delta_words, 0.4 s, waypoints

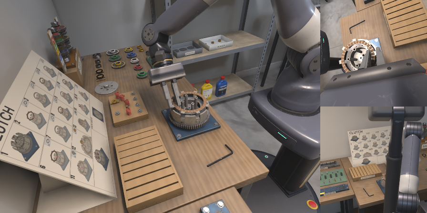R 14 373 476, 21 77 -61, -95 0 -32, 17. Base. Camera 1344, -5 63 78, 100 8 0

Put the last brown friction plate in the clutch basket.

R near 1 tipaway 0 close 17 B500500500
